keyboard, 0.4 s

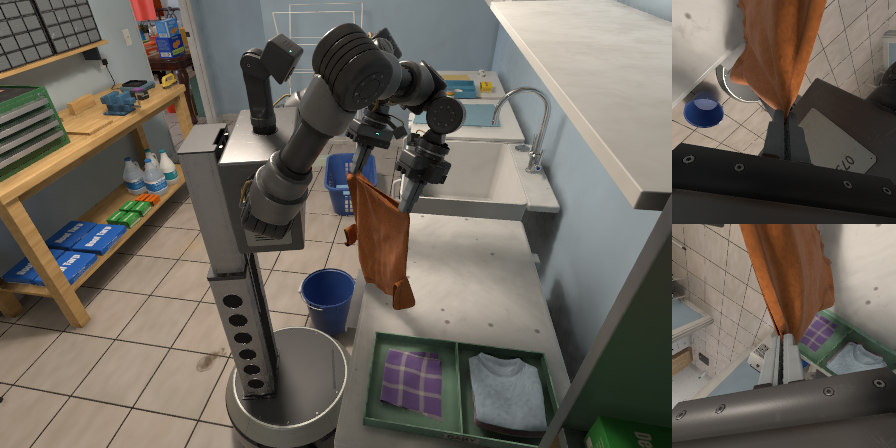R 133 489 734, -37 91 -20, 80 42 43, 2. L 32 489 920, -37 91 -20, -80 -43 -43, 3. Base. Camera 1713, -3 58 81, 100 4 0

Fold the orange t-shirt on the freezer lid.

R> x2 L> x3
